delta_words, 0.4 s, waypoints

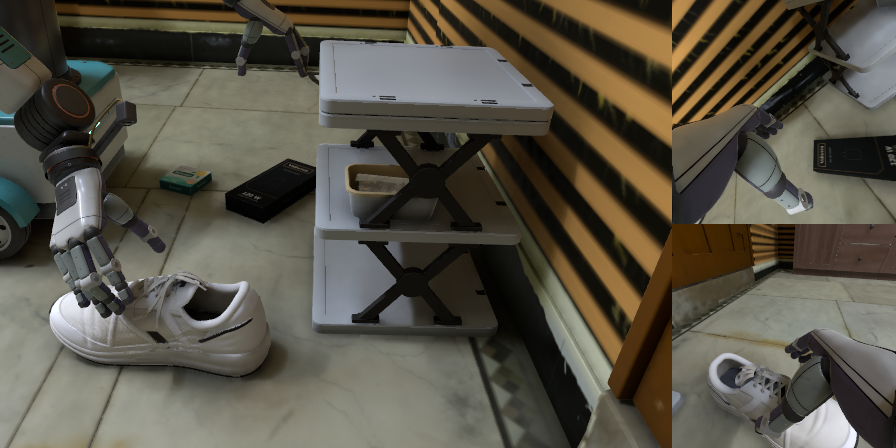R -217 407 550, 59 81 -4, -6 0 -100, 93, tips 15 -10 122, 21 103 119, 4 105 123, -13 105 119, -28 102 98. L -103 300 1046, 0 100 0, -100 0 -3, 93, tips 15 10 122, 21 -103 119, 4 -105 123, -13 -106 119, -28 -102 98. Camera 528, 2 52 86, 100 -5 0

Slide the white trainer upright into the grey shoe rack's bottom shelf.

R left 2 down 60 away 1 cw 1t500500500i500500500r500500500 L right 0
